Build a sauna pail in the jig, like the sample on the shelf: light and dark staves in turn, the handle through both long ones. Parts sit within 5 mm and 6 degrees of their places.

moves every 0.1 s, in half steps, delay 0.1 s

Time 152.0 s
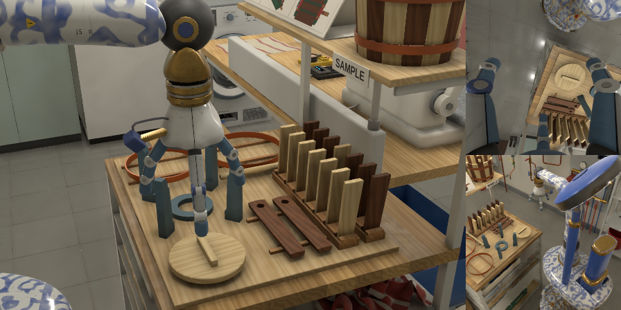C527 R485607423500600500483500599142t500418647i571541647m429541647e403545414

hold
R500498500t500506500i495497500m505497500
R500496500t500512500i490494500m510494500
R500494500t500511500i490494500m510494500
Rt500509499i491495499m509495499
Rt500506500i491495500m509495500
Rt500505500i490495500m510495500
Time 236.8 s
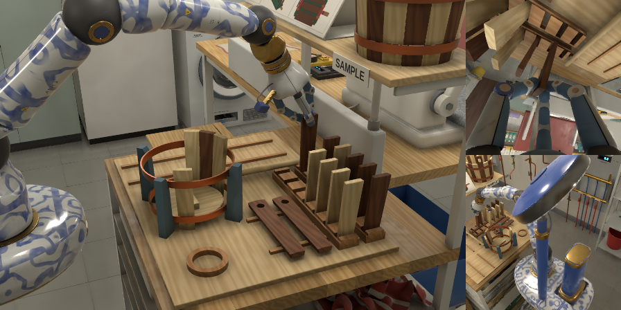C527 R533620532544587522473490596006t500483647i506505644m494506644e437547475

R409436446494532506500
R406434445494534506500i492488492m509485491
R405436444497532506500
R404438442497532506500
R402444441498532508500t500519490i493488493m508485491
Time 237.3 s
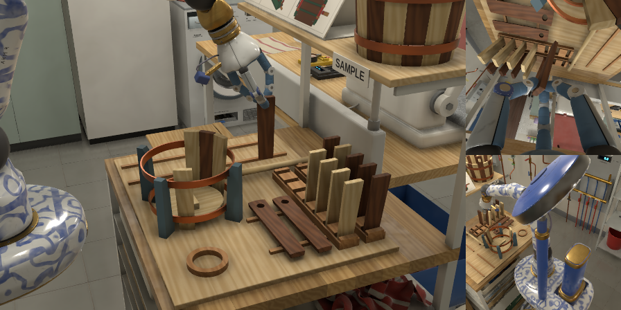C527 R507602515545589505503493600006t500483647i506505644m494505644e407530475

R400456442501530509500
R396466440501530511500
R394472439504530511500i494488494m507485492
R396478440504528511500
R404486442504524511500e407510535
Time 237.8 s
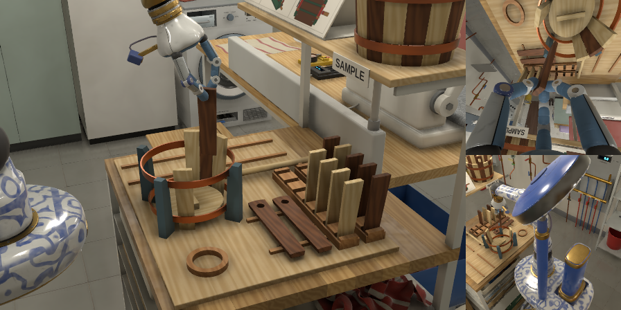C527 R479593498539592496531491595006t500483647i506505644m494505644e375526482

R427492457503518510500i495488494
R455494473502510508500
R478496485501504506500i496488495m506484493
R491500492
R495500496498502501500
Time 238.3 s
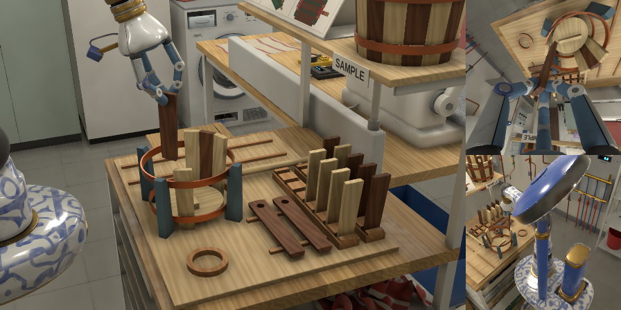C527 R467592491534594495540490591006t500483647i507505644m494505645e364528486

R496498498498502501500
Rt500520489i496487495m506485492
hold
hold
hold
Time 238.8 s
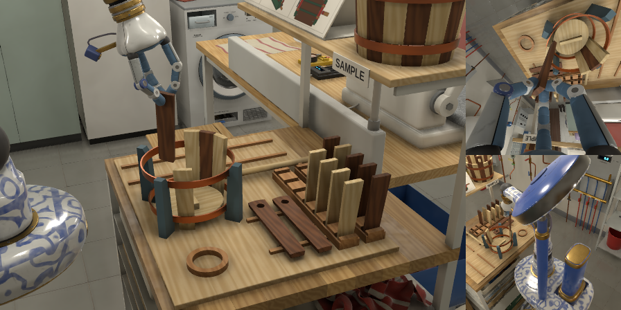C527 R466592491533594494541491591006t500482647i507504645m494505645e364528486

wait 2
R497500502499504503500
R496500505498506504500
R496506505498506504500
R495514503
R492526507498502497500
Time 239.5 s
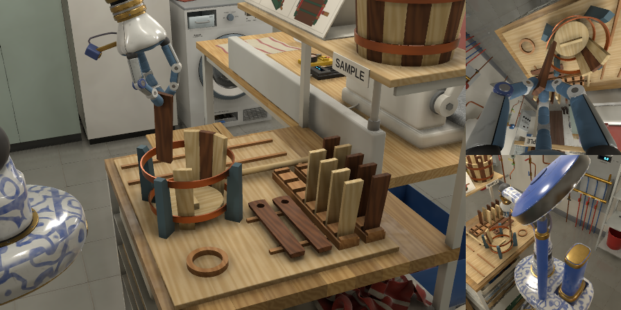C527 R465593491531595491545493589006t500482647i507504645m494505645e365528487

R490540510496500493500
R486554512495500491500
R488566511494500490500
R490570510496500489500t499521488i497487495e492502498
R492570509498500492500
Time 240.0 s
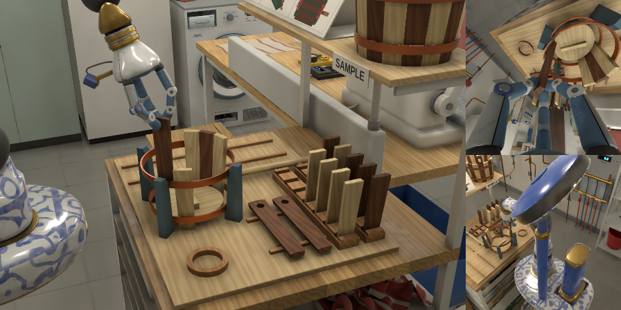C527 R463609494539591487545494589006t500482647i507504645m494505645e361529488

R495562507499500494500
R500550507
R499536505
R501528502498500501500
R503524501495500503500
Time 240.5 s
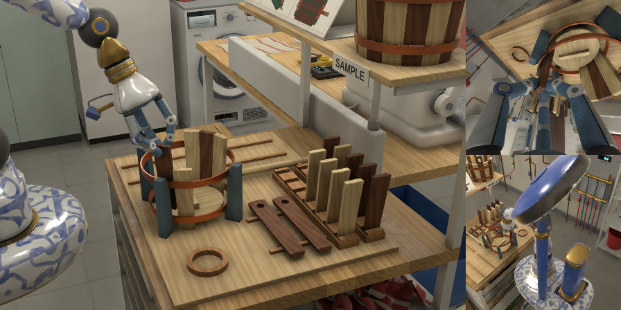C527 R462622496541590486544494589006t500482647i507504645m494505645e366528488

R504524502493500504500
R504528502
R501534502500500500500
R501532502
R501526502502500499500
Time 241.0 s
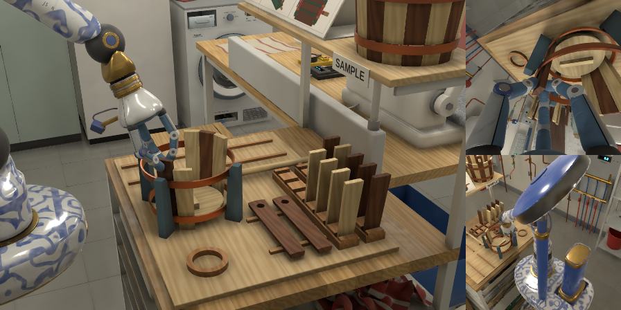C527 R463630497540590484544497590006t500482647i507504645m494505645e374527487

R501516502
hold
hold
hold
Rt500511495i498495498m504494497
Rt500500501i499500500m501500500
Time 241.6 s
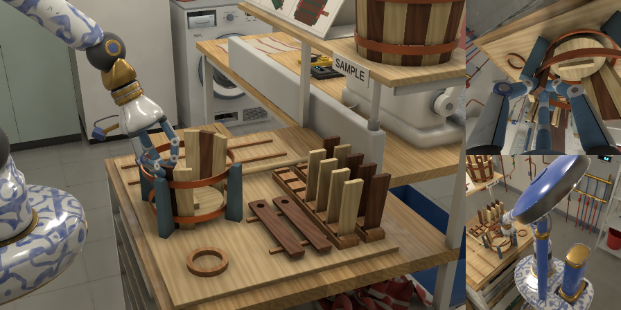C527 R463632497540590484545496589006t500482647i507504645m494505645e375527487

Rt500499500i501500500m499500500
Rt500499500i502500500m498500500
Rt500499499i502501500m498501500
Rt500498499i503501500m497501500
Rt500492499i513506500m487506500
Rt500490499i512506501m487506501
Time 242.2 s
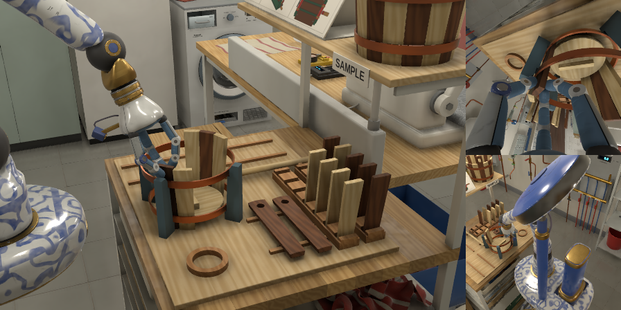C527 R463632497540590484545496589013t500479646i510506645m491507645e375527487

Rt500490500
Rt500490501
R498494497t500491502i502501501m498501501
R496482498t500491503
R499472498500496500500t500491503
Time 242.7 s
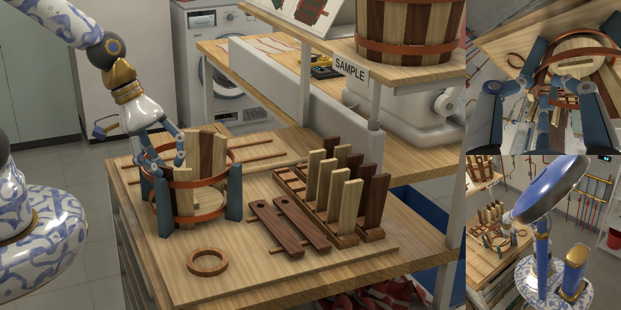C527 R463631497540590484545496589035t500472645i521512646m479513646e373527488

R509466499503492501500t500500501
R527468503505484501500t500507500
R553474504508472502500t500509500
R579482505508464502500
R602490509509458504500
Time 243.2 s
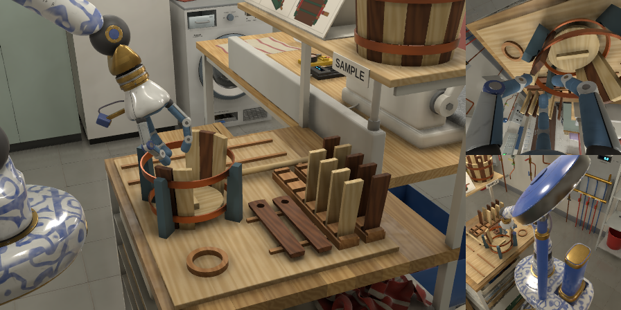C527 R471623498540591495529492595035t500473647i521512647m479513647e379526482

R614496513509456504500
R618504513507458505500
R617508516505462504500e630532449
R618510517502464503500
R617512518500464504500
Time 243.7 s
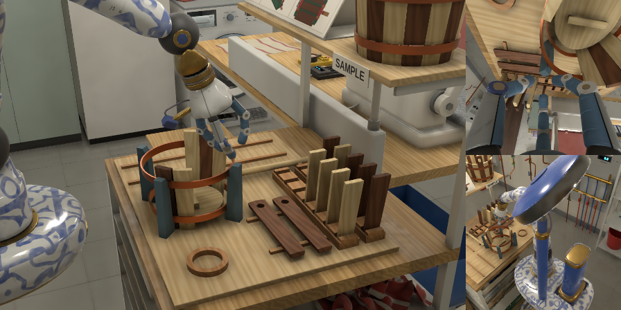C527 R502624502532593515492487599034t500475647i521512647m479513647e414533469

R616514521498466504500
R606516520497470502500
R590516520497476499500
R573518518499484498500
R557520518
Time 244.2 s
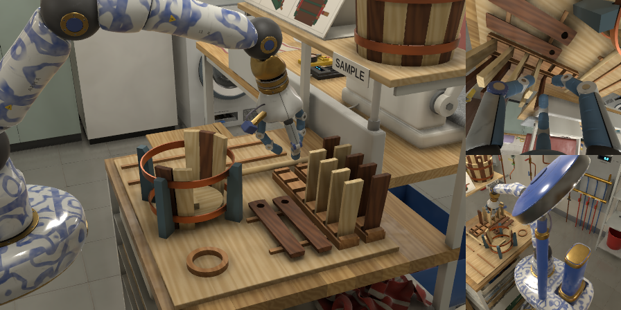C527 R530629508523595520465489593034t500475647i521512647m479513647e442552467

R542518517499498498500
R528510512499500498500
R517506506
R511504503
R506502503
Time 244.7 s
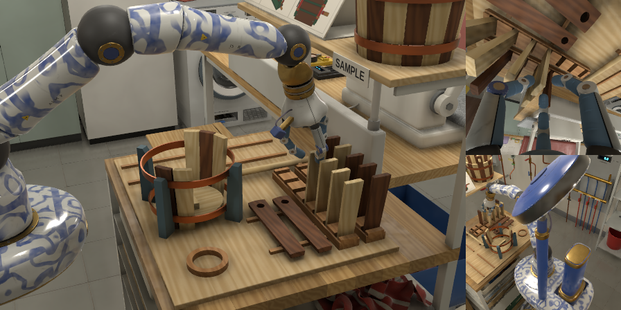C527 R539632511523595520463489592034t500475647i521512647m479513647e449560471

hold
hold
R502500499
hold
hold
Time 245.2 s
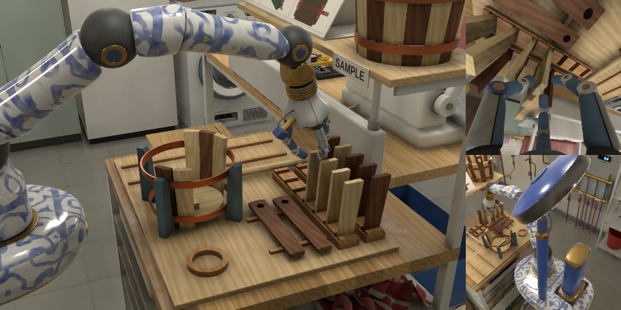C527 R540633511523595520463489592034t500475647i521512647m479513647e449560471

hold
Rt500504500i498499500m502498500
Rt500506500i496498500m504497500
Rt500506500i496498500m505497500
Rt500506500i496498500m505497500
Rt500506500i496498500m505497500
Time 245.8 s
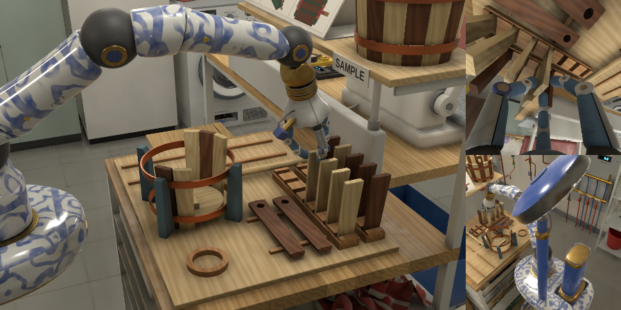C527 R539633511523595520463489592023t500482647i518510647m483510647e449560471

Rt500506500i496498500m505497500
Rt500501500i496497500m501500500
Rt500500499i495497500
Ri495496499
Rt500503499i499498499m502498499
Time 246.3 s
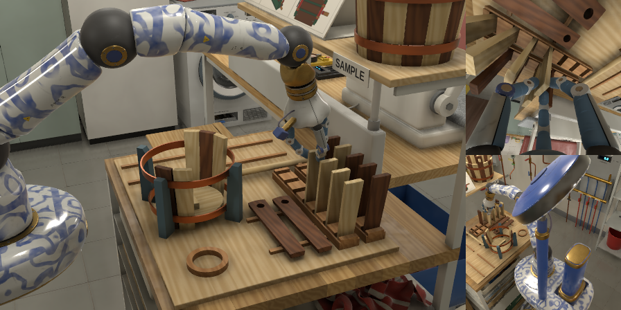C527 R540633511523595520463489592017t500483647i513508647m485510647e449560471

Rt500510496i493495495m509494495
Rt500516493i486491491m516490491
R500496500t500519490i481487487m519487487
R500484500i486487489m514488490
R499472498i490487492m509488493
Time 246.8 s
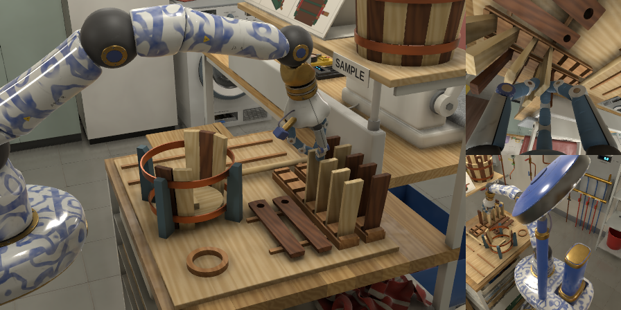C527 R540632511523595520463489592007t500485647i506507644m494508644e449560471

R493464495500502500500
R483462491500506500500i491487492m508487493
R467460494499518503500
R452458497498534504500i492486492m508487493
R433448504497550502500
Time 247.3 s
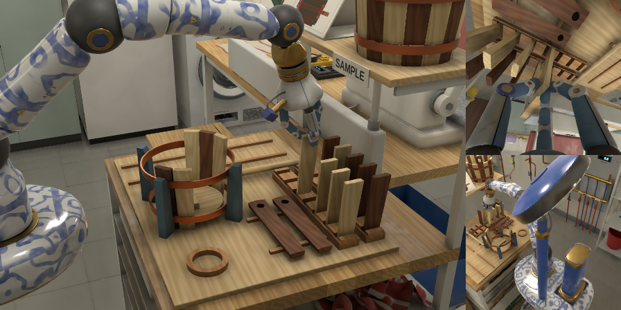C527 R533621510525595516477490597007t500485647i506507644m494507644e441551472

R415436509496560500500i492485492m507486493
R406428513496566500500
R404428513497568502500
R401434513498568501500t500520490i494485493m506487494
R396442511497568499500
